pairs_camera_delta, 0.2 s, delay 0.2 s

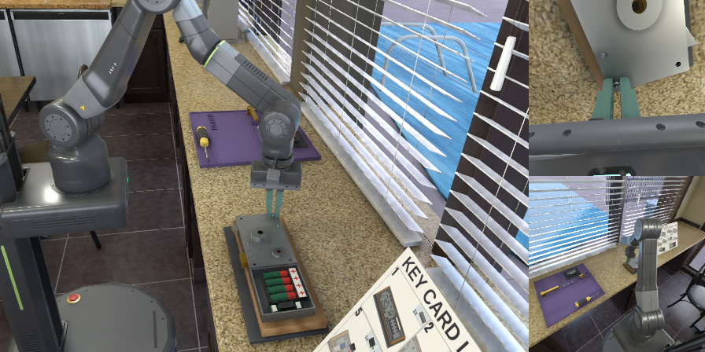R 21 81 1056, -5 86 51, -100 -6 0, 8. Base. Camera 1544, 5 -86 -51

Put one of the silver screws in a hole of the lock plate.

position x=-1 y=+1 z=+1 rotation rx=-2.5 ry=+43.0 rz=+25.5 grip=-8 | base forward=+0 left=+0 turn_left=+0.0
